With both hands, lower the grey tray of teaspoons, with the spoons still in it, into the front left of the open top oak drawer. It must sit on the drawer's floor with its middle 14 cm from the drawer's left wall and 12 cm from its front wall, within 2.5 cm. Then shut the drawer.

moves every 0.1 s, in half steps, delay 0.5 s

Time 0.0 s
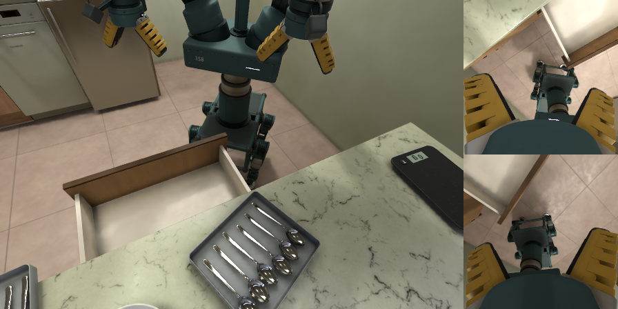C550 R446567386500600500403500525087e435480461 L533557358500600500403500525087e567480430

hold
R505504494 L499506492
R512508484500500500460 L501516477500498500460
R519516469496496501460 L501530458500488500460
R524520457494494500460 L503540442498478501460
R527522454492492501462 L503542438497470499460
R527520458488490502500 L503538442497464499464
R525520459485488500500 L501536445497460499500
R523518461487488500500 L502536447496462499500
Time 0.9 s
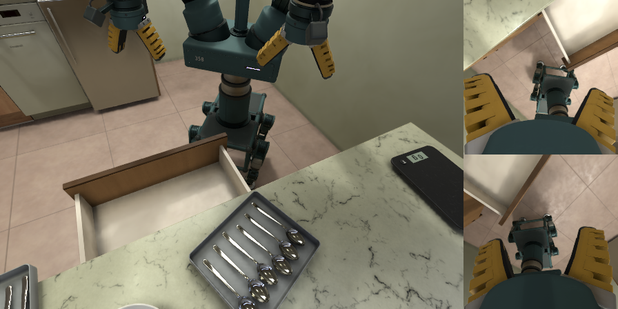C550 R448569383500600499403500524052e436482457 L533560353500600500402500521074e565482426

R525520461488488502500 L499538446496462499500
R525520459488490502500 L501538445497462499500
R525520461487490500500 L501536445497462499500
R525518459487488500500 L501538445496460499500
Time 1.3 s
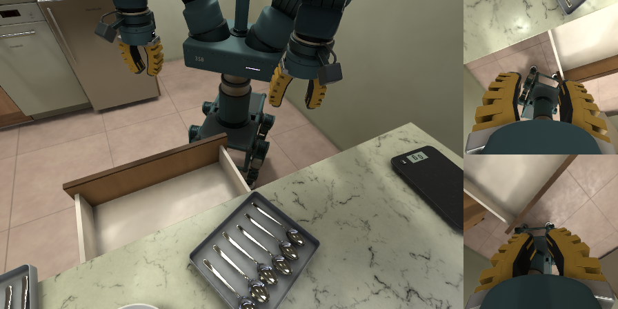C550 R454574373500600491401501517015e438485450 L534568341501600499400501496041e560489415

R525518461488488502500 L501538445496462499500
R525520461488488502500 L504538446496462499500
R523520461487490500500 L505540448497462499500
R523520459487490500500 L503544449497462499500
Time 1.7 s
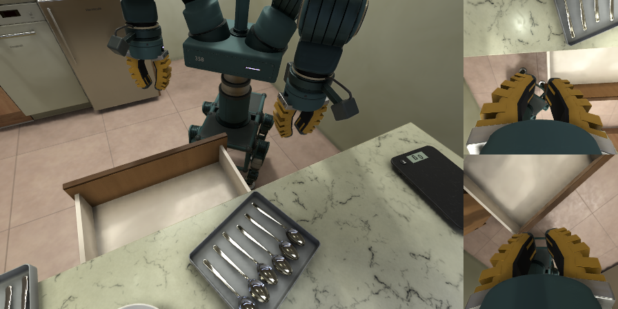C550 R459578365500599483400501509015e440488444 L534576329502600497405501469016e555498406

R525522454488488502500 L501552449497466499500
R532524450488488502500 L503564449498472501500
R529524453490492501500 L504566459498482501500
R524518463 L503556478498492501500
